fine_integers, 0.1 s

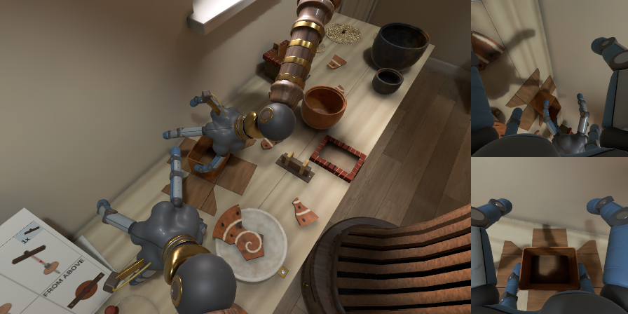R 797 -78 135, 80 -13 -59, -53 -62 -58, 169, tips 0 -95 179, 94 0 179, 0 94 179, -94 0 179. L 790 188 183, 67 -42 -62, 74 30 60, 185, tips 0 102 179, 146 0 158, 0 -102 179, -146 0 158. Base. Camera 546 334 720, 17 -53 -83, -96 -29 -2
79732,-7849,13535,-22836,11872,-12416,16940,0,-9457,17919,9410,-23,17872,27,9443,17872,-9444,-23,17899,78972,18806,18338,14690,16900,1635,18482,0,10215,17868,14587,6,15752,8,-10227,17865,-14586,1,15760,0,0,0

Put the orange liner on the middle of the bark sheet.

79690,-7828,13322,-22834,11868,-12398,15400,0,-9460,17917,9472,-24,17887,-770,8251,17992,-8179,782,18074,78949,18831,18347,14689,16898,1634,18546,0,10215,17865,14587,7,15781,8,-10235,17857,-14578,1,15766,-7,-6,1
